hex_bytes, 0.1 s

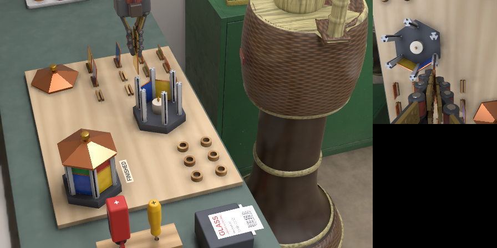R -146 960 1466, 0 100 1, -95 0 -31, 2. Base. Camera 2111, 0 65 76, 100 0 0

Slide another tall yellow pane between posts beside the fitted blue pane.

8867FD822800800800FFF800800800
